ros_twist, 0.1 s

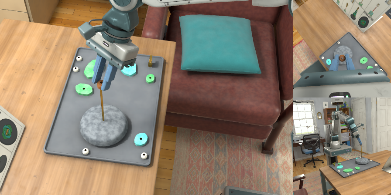R 698 -3 1078, 22 33 -92, 84 -54 0, 21. Camera 526 542 1747, 7 -61 -79, -98 -17 4

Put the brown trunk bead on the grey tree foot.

twist: {linear: {x: 0.005, y: 0.003, z: -0.025}, angular: {x: 0.00, y: 0.00, z: 0.00}}
gripper: {position: 0.000}
